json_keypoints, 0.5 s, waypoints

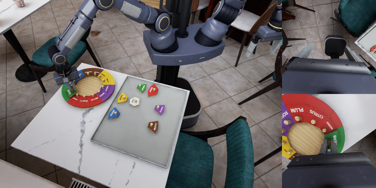R 234 -703 800, 0 0 -100, 27 -96 0, 11. L 418 171 1025, 0 0 -100, 0 -100 0, 110. Base. Camera 944 -489 1532, -62 14 -77, 22 98 0
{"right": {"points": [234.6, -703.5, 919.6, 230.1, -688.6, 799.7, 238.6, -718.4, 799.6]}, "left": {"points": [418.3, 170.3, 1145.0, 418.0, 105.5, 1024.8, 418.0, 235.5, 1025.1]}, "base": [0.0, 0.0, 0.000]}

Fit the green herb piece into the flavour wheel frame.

{"right": {"points": [234.6, -702.8, 914.8, 230.8, -689.9, 794.8, 238.2, -716.1, 794.8]}, "left": {"points": [418.1, 171.2, 1144.8, 418.0, 106.3, 1024.8, 418.0, 236.3, 1024.9]}, "base": [0.4, 0.0, 0.001]}
